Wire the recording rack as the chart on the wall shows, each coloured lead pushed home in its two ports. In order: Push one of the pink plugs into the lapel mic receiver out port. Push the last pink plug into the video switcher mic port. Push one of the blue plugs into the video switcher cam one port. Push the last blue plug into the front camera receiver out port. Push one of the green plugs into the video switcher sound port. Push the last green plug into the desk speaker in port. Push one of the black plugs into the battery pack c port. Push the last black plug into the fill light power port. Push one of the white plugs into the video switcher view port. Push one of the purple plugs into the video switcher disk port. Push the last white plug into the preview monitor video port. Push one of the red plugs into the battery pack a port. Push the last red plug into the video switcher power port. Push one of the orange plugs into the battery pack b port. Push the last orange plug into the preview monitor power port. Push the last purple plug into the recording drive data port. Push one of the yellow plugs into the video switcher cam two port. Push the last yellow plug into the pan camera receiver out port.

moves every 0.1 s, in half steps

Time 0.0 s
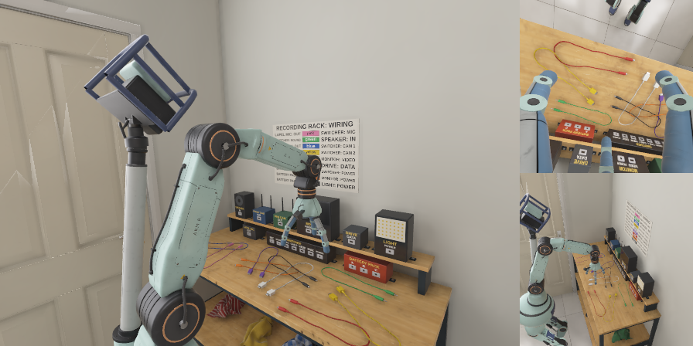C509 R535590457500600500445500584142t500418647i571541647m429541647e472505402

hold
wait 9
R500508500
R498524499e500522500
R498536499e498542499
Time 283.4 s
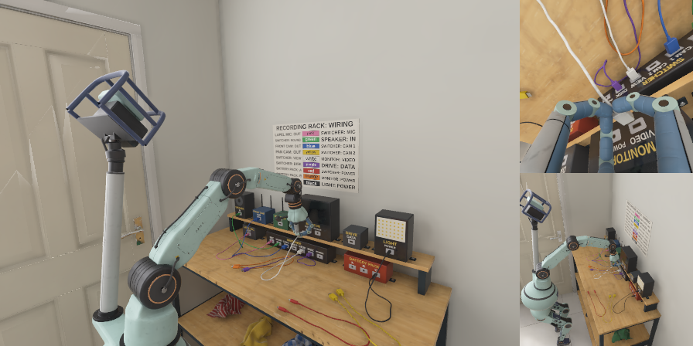C509 R542621540518598508539485591004t500501632i515509632m489506631e468542476

hold
R507500508503502499500
R513502514504502500500
R513502514
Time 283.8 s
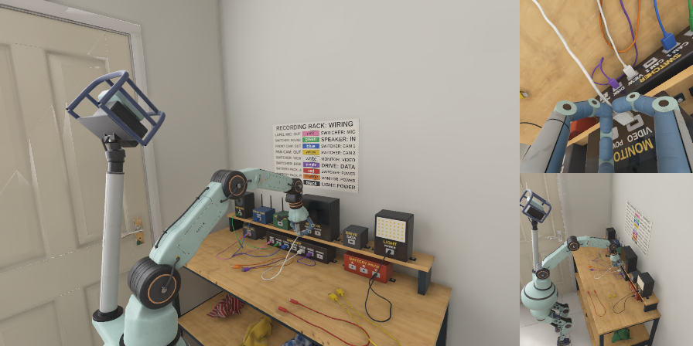C509 R543621542518598510540483590004t500501632i515509632m489506631e469543477

R509502512502500501500
hold
R502500501
hold
hold
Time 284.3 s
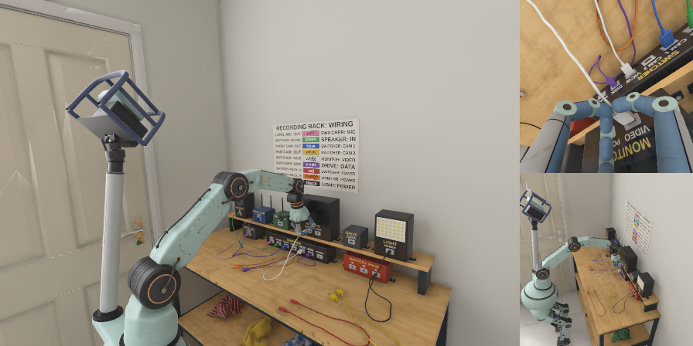C509 R544621543518598511540483590004t500501632i515509632m489506631e470545478

R503504502
R504506505
R505506503
R507502504
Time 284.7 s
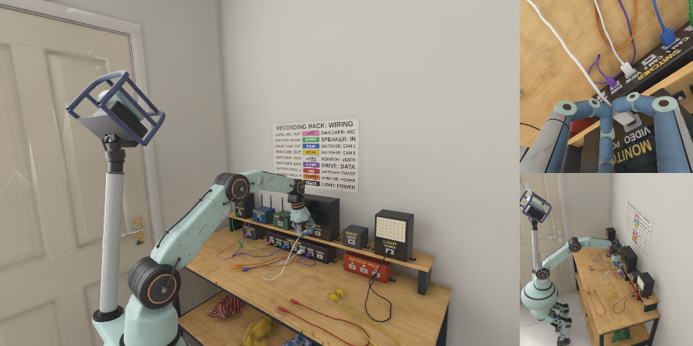C509 R545622544518598511540483590004t500501632i515509632m489506631e471546478

R507500504
R504502505i496497498
R504502505
R504500505
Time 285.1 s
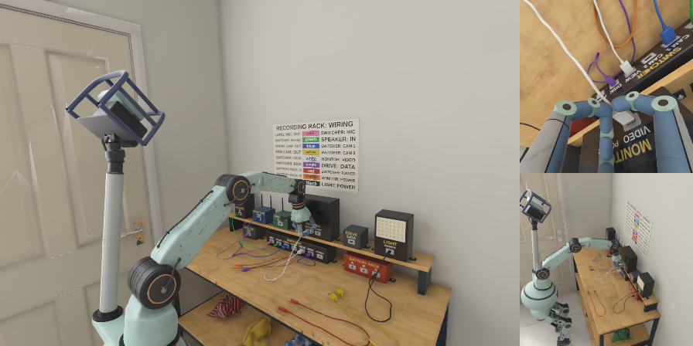C509 R546622544518598511540483590004t500500632i515507632m489506631e472548479

R502498504505500496500
R501498503510500490500t500504498i495499497m504498498
R501496503514500487500t500504497i494499496m505498497
R501498503515500486500t500505497i493498496m506497497
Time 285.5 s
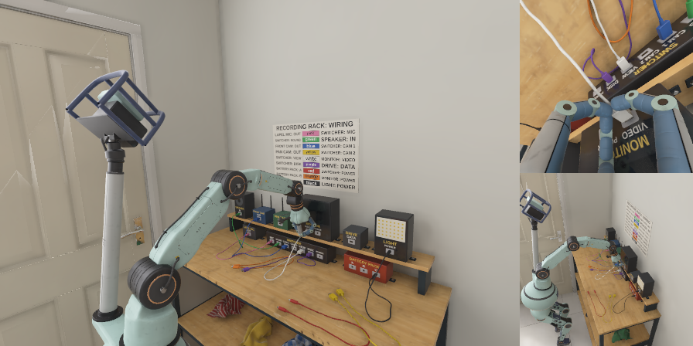C509 R546622545525595518539473588004t500501632i516506632m489506631e469543476

R504500505514500487500t500505496i492498495m506497496
R503498506512500491500t500506496i491498495m507496496
R504498505508500493500t500506495i490498494m507496495
hold
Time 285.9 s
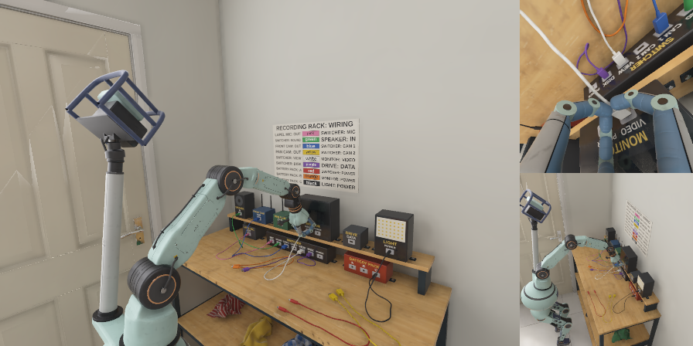C509 R547622545531592525536464586003t500500632i517505632m490505631e467538474

Rt500507494i488498493m509496494
Rt500508494i487497493
Rm510495493
R503498506t500509493i486497492
R507496508i485496491m511494492
R509496512t500510492m512494491
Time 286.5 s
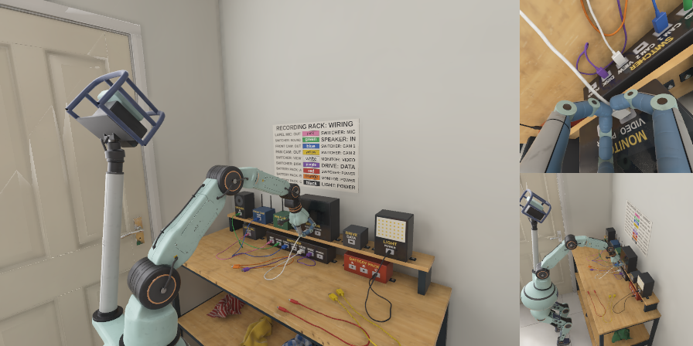C509 R547621545531592525536464586003t500500632i516504632m490505631e467539474

R512498516t500511491i484496490
R515498518i483496490m513494490
R515498518t500512490i483496489m514494489
R510500515
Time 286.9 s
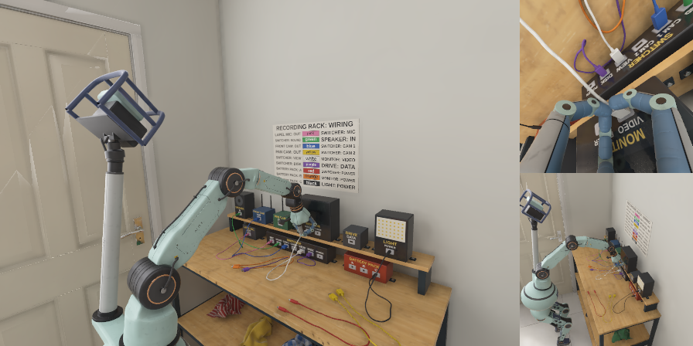C509 R548621547530592525537465586002t500499632i516503631m490504631e468540475

Rt500513489i482496488m515494488
hold
hold
R503498506t500511490i483496489m513495489
R499498502t500499496i491501494m505500495
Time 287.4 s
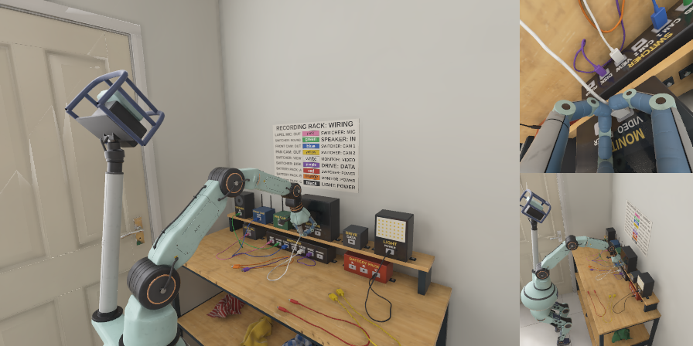C509 R548621547531592525537464586002t500499632i516503631m490503631e468540475

R498498499t500484500i501506499m493506500
R497498498t500477501i506509501m489509502
R497496498t500480502i507510502m489509503
R498496496t500488501i506507502
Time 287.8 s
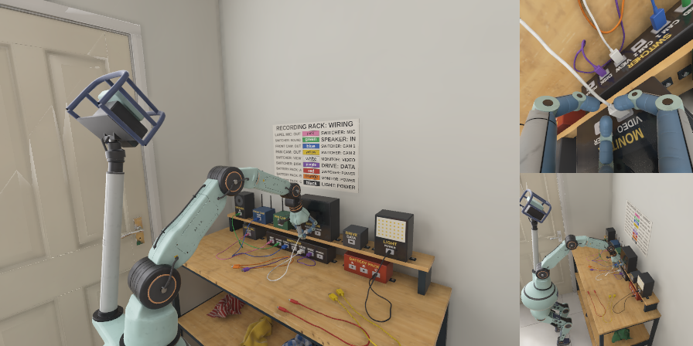C509 R548621547531592525536464586027t500479632i520510632m481510632e467539474

R496492495t500496500
R492486493i500501500
R487478490
R480468486i499499500
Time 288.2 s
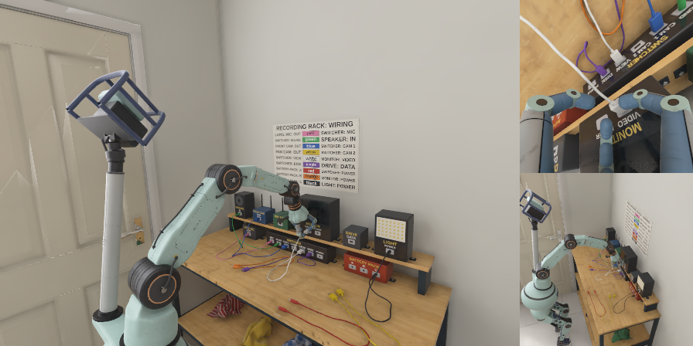C509 R546618545531592525536464586035t500475632i522513632m478513632e465536472

R465458485
R452452487
R449458489
R456468493
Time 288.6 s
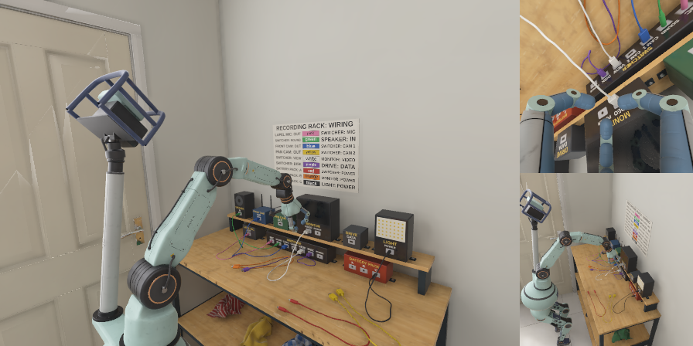C509 R537608542531592525536464586034t500475632i522513632m478513632e457528467

R476482498
R493494501
R500502500
hold
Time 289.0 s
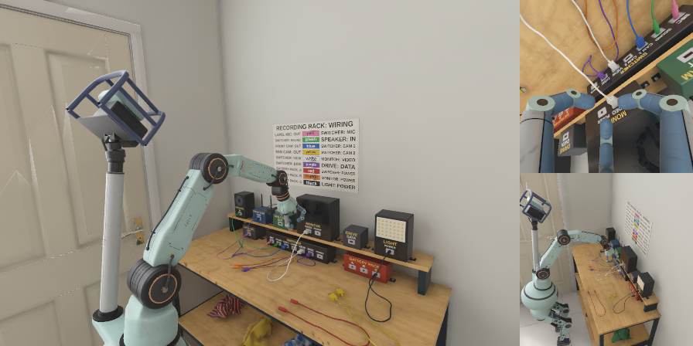C509 R533606542531592525536464586034t500475632i522513632m478513632e455526466

R496502495499498502500
R480506475497484501500
R462510453496466502500
R458512448493442505500
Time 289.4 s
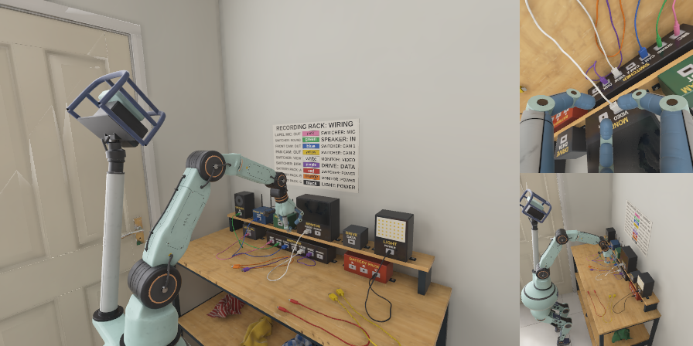C509 R529607537527592527525466591034t500475632i522513632m478513632e452523462

R465512457488424505500
R473514466486416504500
R474516469486410504500
R474514469486410501500
